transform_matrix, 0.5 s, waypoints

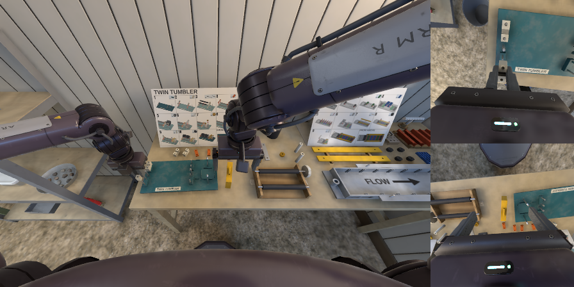R 370 -61 226, 0 0 -100, 0 100 0, 110. L 411 310 98, 0 0 -100, 5 -100 0, 15. Base. Head 0 50. Camera 132 2 625, 64 0 -77, 0 -100 0
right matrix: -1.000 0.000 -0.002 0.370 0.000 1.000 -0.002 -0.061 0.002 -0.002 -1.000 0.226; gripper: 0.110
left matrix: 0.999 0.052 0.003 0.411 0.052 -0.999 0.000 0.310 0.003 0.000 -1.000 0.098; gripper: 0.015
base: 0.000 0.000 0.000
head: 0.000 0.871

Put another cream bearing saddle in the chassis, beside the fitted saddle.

right matrix: -1.000 0.000 -0.002 0.370 0.000 1.000 -0.001 -0.062 0.002 -0.001 -1.000 0.226
left matrix: 0.999 0.051 0.003 0.411 0.051 -0.999 0.000 0.310 0.003 0.000 -1.000 0.077; gripper: 0.000
head: 0.001 0.872
